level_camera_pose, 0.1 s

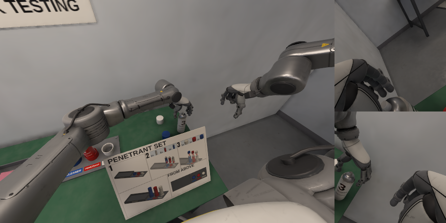R 269 363 392, 0 100 0, -26 0 97, 48, tips 11 7 134, 16 95 136, 7 47 80, -11 43 71. L 92 533 517, 0 100 0, -93 -1 -36, 72, tips 11 -7 134, 25 -95 136, 7 -95 136, -11 -96 132. Base. Head -22 44. Camera 684, 0 70 72, 100 0 0
R567591348500600500474500597048t500500500i500500500m500500500r500500500 L523633379500600500407499464072t500500500i500500500m500500500r500500500 B500500500 E500500

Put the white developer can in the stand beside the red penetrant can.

Rt500501500 L523639379500600500407500463066t501496500i500503500m500505500r500503500
